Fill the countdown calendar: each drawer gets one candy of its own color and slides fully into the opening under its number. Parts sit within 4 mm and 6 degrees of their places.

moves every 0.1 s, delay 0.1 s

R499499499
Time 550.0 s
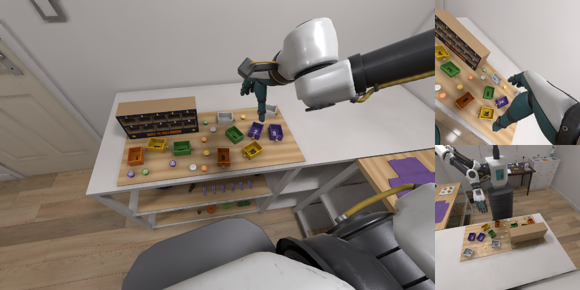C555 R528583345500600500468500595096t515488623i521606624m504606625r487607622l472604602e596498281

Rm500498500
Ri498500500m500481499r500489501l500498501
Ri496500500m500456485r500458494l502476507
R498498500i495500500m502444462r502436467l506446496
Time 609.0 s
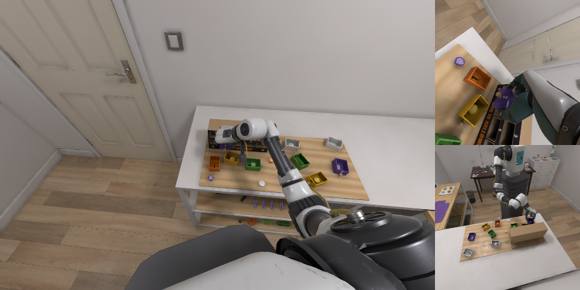C552 R510653370511592538402504521030t515515624i515576625m506545563r490543556l478541551e564624283

R497495501
hold
R498498501502500500500
R499501501505500500500
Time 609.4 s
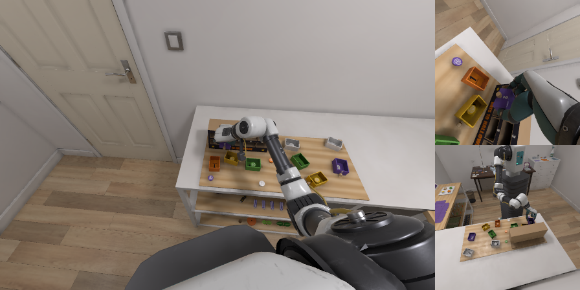C552 R509653371512592537402504521030t515515624i515576625m506545563r490543556l478541551e563624284

R500503500509499499500
R500505499510499499500
R501505500510498499500
R501505500509497499500
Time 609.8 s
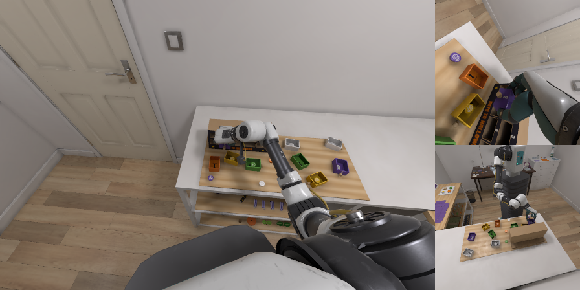C552 R509654372512588546402502520030t515515624i515576625m506545563r490543556l478541551e564625281

R502503502508496499500
R502502503505496500500
R503501504503496500500
R503500505502496500500
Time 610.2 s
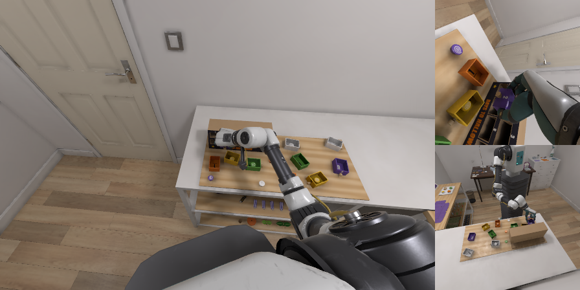C552 R510656373510583555401501516030t515515624i515576625m506545563r490543556l478541551e566626278

R502499505
R501498505501498500500
R501498505500498500500
R501498505500498500500
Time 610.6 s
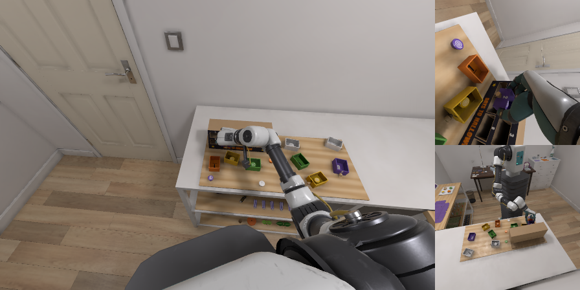C552 R511656376508582556401501512030t515515624i515576625m506545563r490543556l478541551e566625279

R501498506500498500500
R500498506
R500499506
R500499505
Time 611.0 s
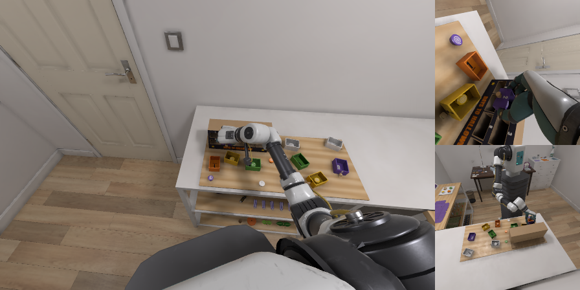C552 R512656378506582557400501510030t515515624i515576625m506545563r490543556l478541551e566624282

R500498504
hold
R499498500
hold
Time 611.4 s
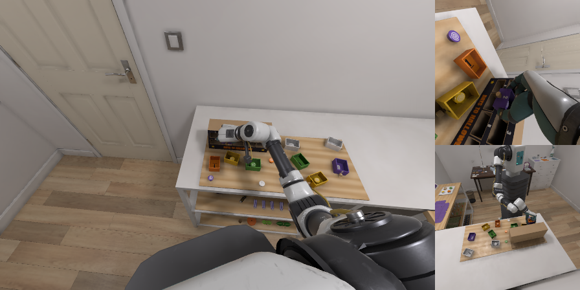C552 R512656380506582557400501510030t515515624i515576625m506545563r490543556l478541551e565624283

hold
Rt500513498i501488498
Rt500505500i500495500
Rt500499500i500501500
Rt500497500i500503500
Rt500496500i500504500
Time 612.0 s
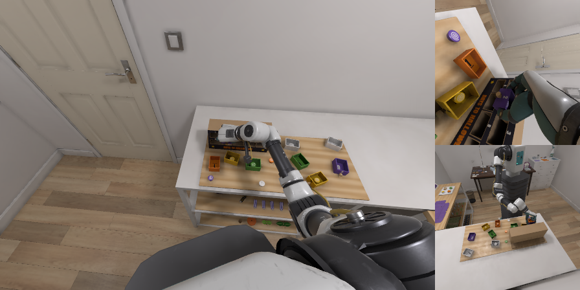C552 R512656380506582557400501510032t515514625i515577626m506545563r490543556l478541551e565624283

Rt500493500i500508500m500499504r500500503l500499501
Rt500495500i500506500m500500506r500499504l501498505
Rt500498500m500500506r500498507l500499504
Rm500500506l500499503
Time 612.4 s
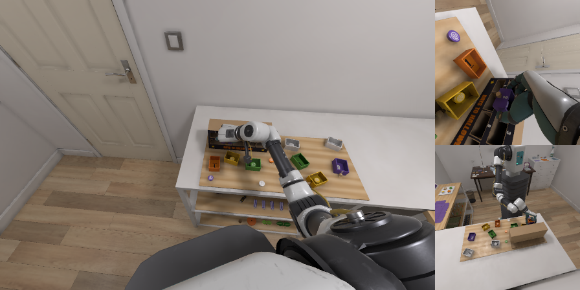C552 R512656380506582557400501510041t515508624i515585626m506544567r490542558l478540553e565624283

R499499493m500499505r499501503l500500502
R499499486r500500502
R502501478m500500502r500500502l501500502
R507503474
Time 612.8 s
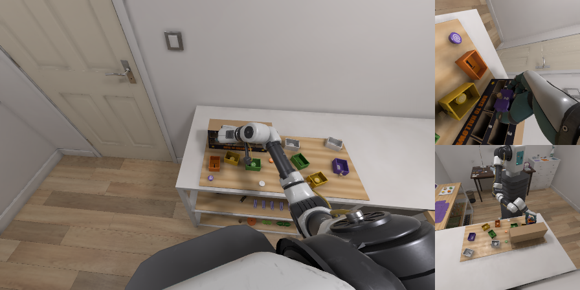C552 R512656378506582557400501510041t515508624i515585625m506543573r490542563l478540556e566624281

R515505478r500500502l500500502
R521504487r500499501l500500502
R520502498r500499501
R514500506
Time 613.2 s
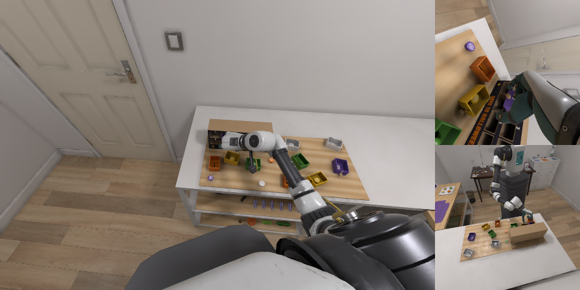C552 R517658370506582557400501510041t515508624i515585625m506544574r490541566l478539559e573624275

R507500514
R503499521
R501498521
R500499516
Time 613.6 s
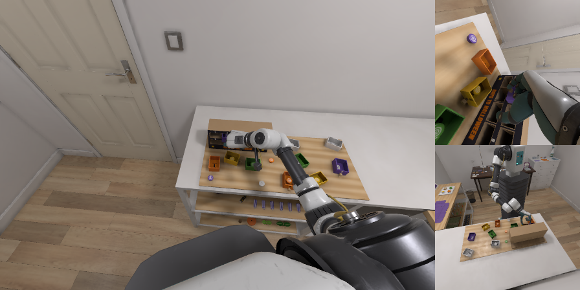C552 R521659375506582557400501510041t515508624i515585625m506544574r490540566l478539559e574623278

R500499509
hold
hold
hold
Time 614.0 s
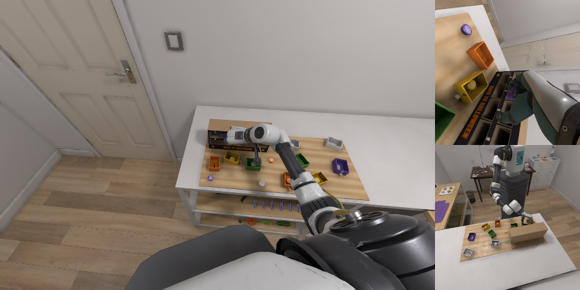C552 R521659380506582556400501510041t515508624i515586625m506544574r490540566l478539559e572622281

hold
R498496490t500503500
R501495481499501500500t500511500
R514500475493507503500t500511500
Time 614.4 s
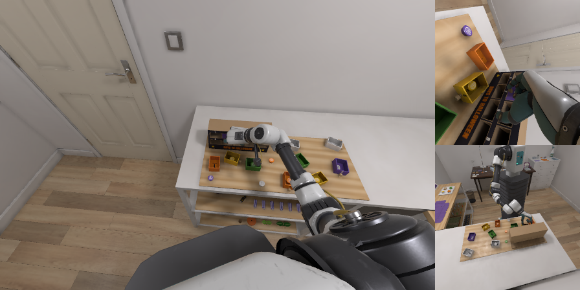C552 R521658378506582557400501510040t515510625i515586625m506544574r490540566l478539559e573622281

R530505476487513506500t500502500i500495500
R542511481483519508500t500501500
R548513486482522509500t500502500i500489500
R550515490481524509500t500503500i500495500
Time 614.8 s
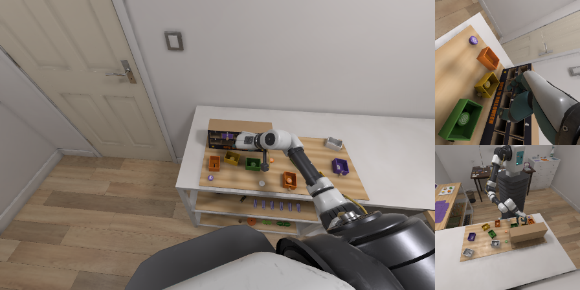C552 R533661369508591540404496528031t515516625i515581625m506544574r490540566l478539559e583619275

R550515493482525508500t500503500i500495500
R550515495483526508500t500503499i500496499
R550516497484527507500t501509499i501490499m500500498r500500498l501500498
R546516500486526507500t500502500i500497500m500500501r499500500l501500500
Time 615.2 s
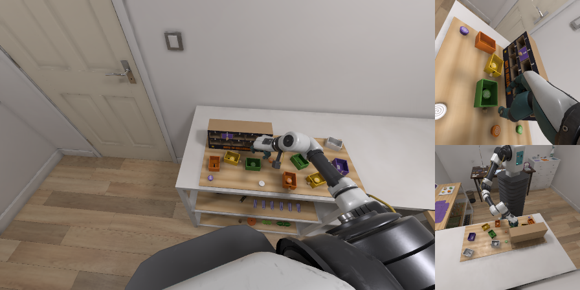C552 R553668365506599515419496559023t515521624i515574625m506544574r490540566l478539559e594612273

R541516503490524506500t500498500i500501500m500500501r500500501
R531516505494519504500r500500501
R521514506496514503500t500497500i500502500
R509508505
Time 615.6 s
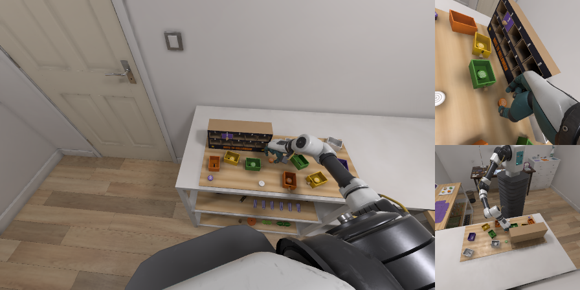C552 R567675366501600501440500580023t515521624i515573625m506544574r490540566l479539559e597608273

R502502502500503500500
hold
hold
hold
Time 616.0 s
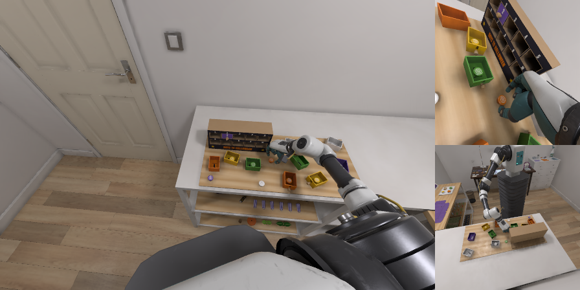C552 R569676367500600500444500583023t515520624i515574625m506544574r490540566l479539559e596609274

hold
hold
R499498501
hold
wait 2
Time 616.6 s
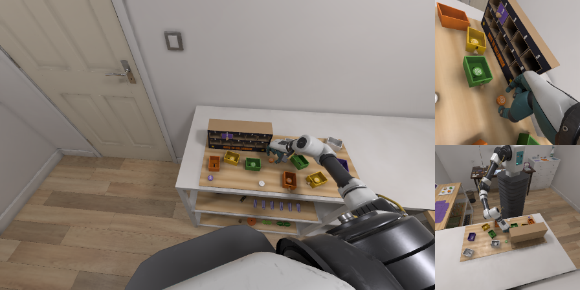C552 R569676368500600500444500583023t515520624i515574625m506544574r490540566l479539559e596609274

R498505500
R498511500500499500500
R498513500
R499509500
R499504499
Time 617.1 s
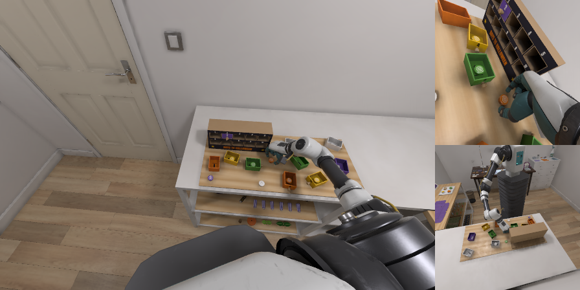C552 R569680368500600500443500582023t515520624i515574625m506544574r490540566l479539559e594611275

hold
hold
R499498500
hold
Rt500512500i500489500
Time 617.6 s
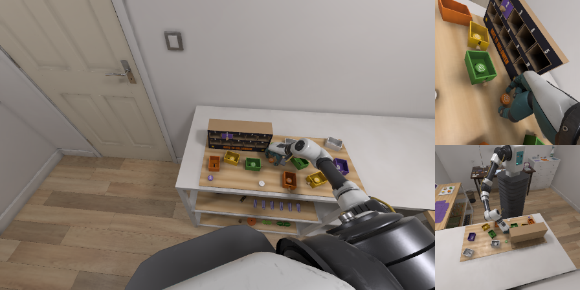C552 R569681368500600500443500582023t515520624i515574625m506544574r490540566l479539559e593612275

hold
Rt500507500i500492500
Rt500503499i500497499m500500499r500500499l500500499
Rt501504499i501496499m500500497r500500497l500500497
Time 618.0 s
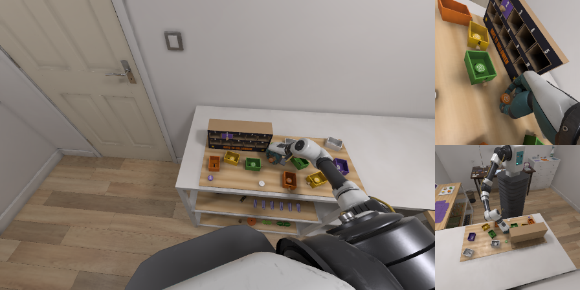C552 R569681368500600500443500582011t515528625i515566626m506544574r490540566l479539559e593612275

Rt501506499i501494499
R499493499t500506499m500500497r500500497
R498483499m500500497r500500497l500500498
R490473496499499500500m500500497l500500498
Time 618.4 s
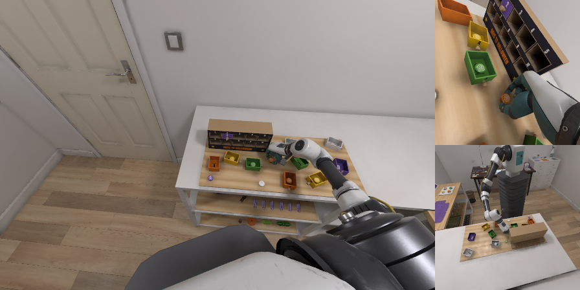C552 R569681368500600500443500582011t515529624i516565626m506544571r490540563l479539557e593611275

R476469490497496499500m500500497r500501498l500501498
R459472487496495499500
R445477489497494499500
R436483493499495499500t501506499m500500498r500501498l500500499
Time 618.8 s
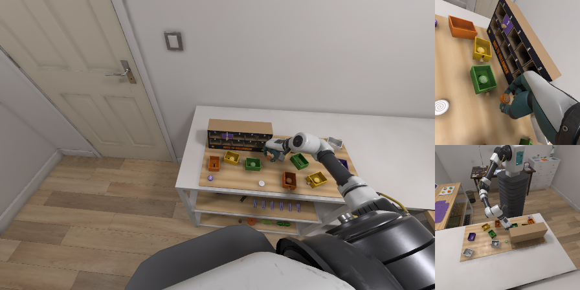C552 R561671365501600497440503580011t515529624i516565626m506544568r490541560l478540554e597608274

R432488495501497500500
R433492497502500500500
R434495497502502501500
R434496498502504501500
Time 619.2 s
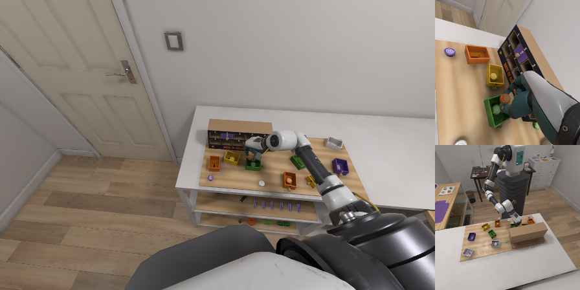C552 R537667362502600498437503578011t515529624i516565626m506544566r490541559l478540553e586617275

R434498498501506501500
R437501498501507501500
R443504498501507501500
R453508497501507501500
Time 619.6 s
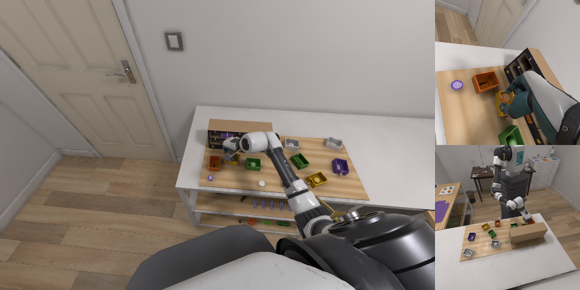C552 R512666362501600499443501582011t515529624i516565626m506544566r490541559l478540553e566627276

R466511497500505500500
R479510497500503500500
R490505499
hold
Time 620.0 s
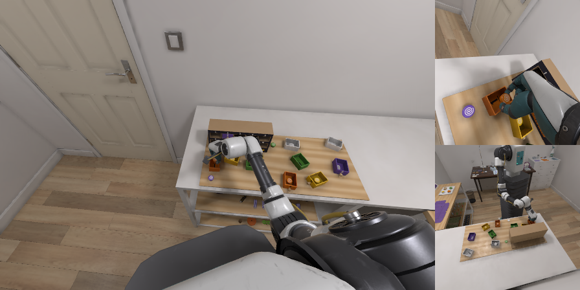C552 R498670361500600500449501586011t515529624i516565626m506544566r490541559l478540553e551631274

R500499499
hold
R500500499
R500507500500501500500
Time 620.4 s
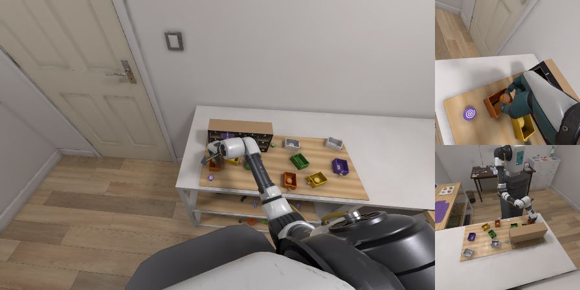C552 R497671361500600500449500586011t515529624i516565626m506544566r490541559l478540553e550631273

R501515500500502500500
R500517499
R500513499
R499506499
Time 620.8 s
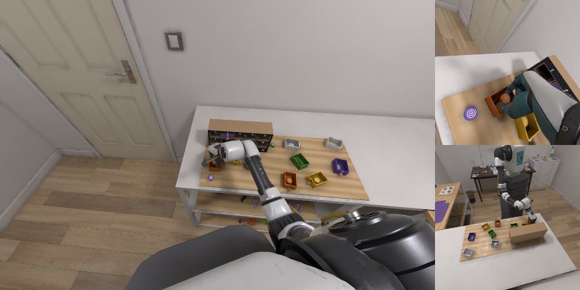C552 R498676361500600500450500587011t515529624i516565626m506544566r490541559l478540553e550631273

hold
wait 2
Rt500503499i500497499
Rt501500500i500499500
Rt500498500i500502500
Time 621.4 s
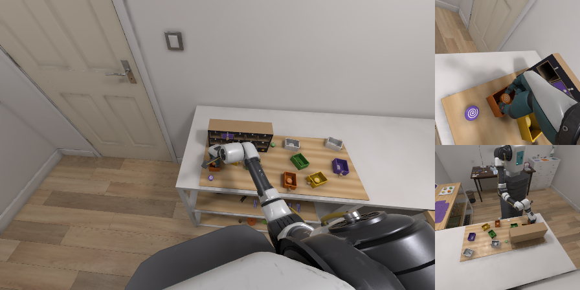C552 R498678361500600500450500587011t515529624i516566626m506544566r490541559l478540553e550631272

Rt500496500i500504500
Ri500504500
Rm500500501r500500501l500500501
Ri500501500m500500504r500499503l500500502
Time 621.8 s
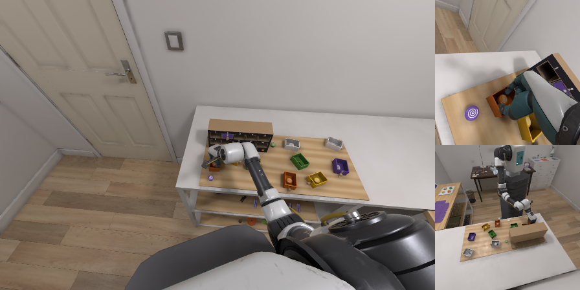C552 R498678361500600500450500587016t515525624i515569626m506544566r490541559l478540553e550631272

Rm500500506r500499504l500500503
R500493499i500499500m500500506r500499504l500500503
R499482499m500499503r500500504
R496475491500494500500m500500502r500500502l500500502
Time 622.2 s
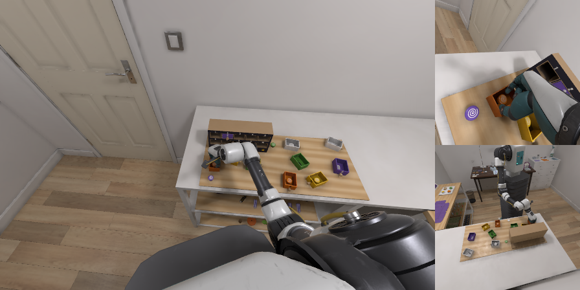C552 R498677361500600500450500587017t515524624i515570626m506544571r490540563l478540556e550631272

R491476477500484500500m500500502r500500502
R488488464500476500500l501499502
R488501459501473500500
R491513462500477500500
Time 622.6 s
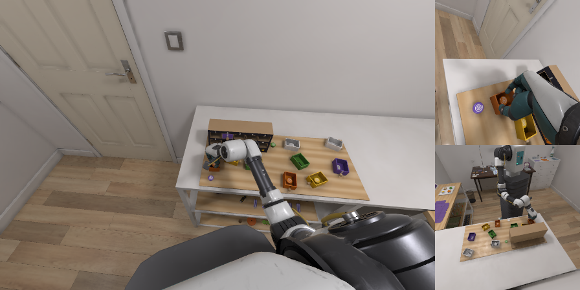C552 R495670354500600500436500577017t515524624i516569626m507543574r490540565l478540558e552632270

R494519471500483500500
R497516483499490500500
R498508493
R499502498
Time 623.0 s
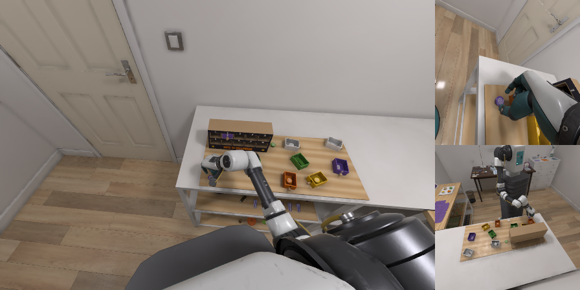C552 R493676343500600500420500559017t515524624i516569626m507543574r490540566l479539559e553633263

R499499499500500500500
hold
R500499500t500495500i500504500
R500506501
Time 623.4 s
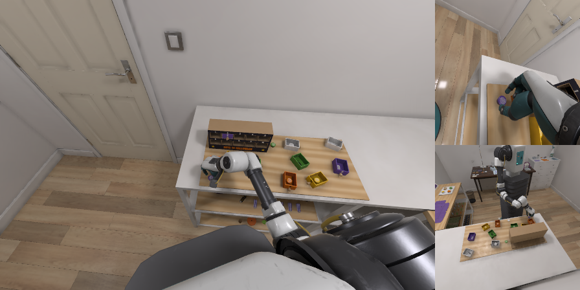C552 R493676342500600500419500559017t515524624i516569626m507543574r490540566l479539559e553633263

R500512502500499500500
R499513501
R499509500
hold
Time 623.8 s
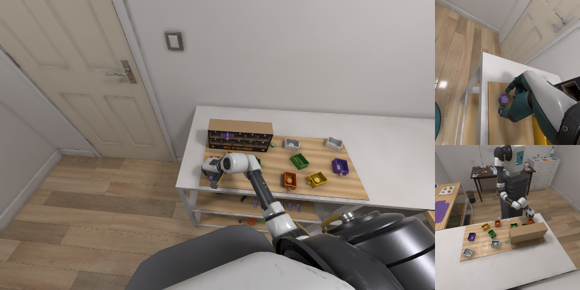C552 R493680343500600500418500558023t515520624i516573626m507543574r490540566l479539559e552633263

R500501499
hold
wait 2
Rt500507500i500492500
Rt500503500i500496499
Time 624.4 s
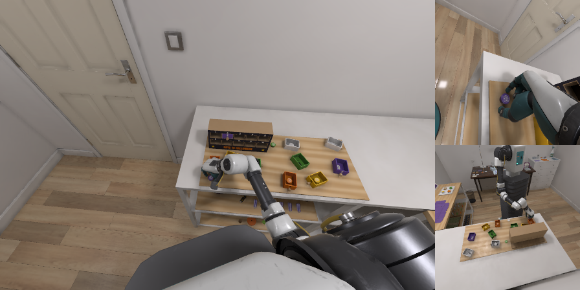C552 R493681343500600500418500558023t515520624i516573626m507543574r490540566l479539559e552633263

Rt500507499i500493498m500500498r500500498l500500499
Rt500505500i500494500m499500500r500500501l500500501
Rt500504500i500497500r500500501l500500501
Rt500500501i500503500m500500501
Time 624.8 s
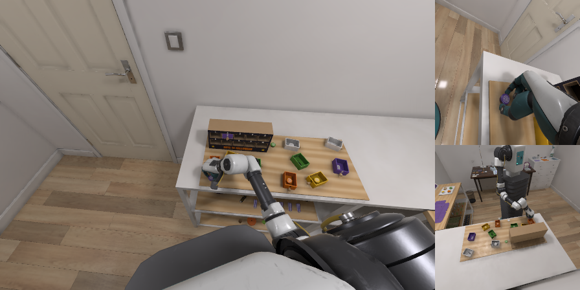C552 R493681343500600500418500558013t515526624i516566625m506543574r490540565l479539559e552633263

Rt500502499i500498499m500500499r500500499l500500499
Rt500504499i500496499m500500497r500500497l500500497
R499497500t500506498i500494499
R500488500t500505499m500500497r500500497l501500497
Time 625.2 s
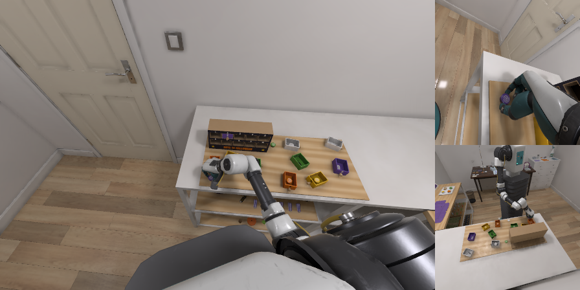C552 R493681343500600500418500558012t515527624i516565625m506543572r490540564l478539558e552633263

R504478501501500501500m500500497r500500497
R517472506503500505500m500500497l501501498
R532474511506500509500m500500497r500501498l500501498
R546480515507501513500r499501498
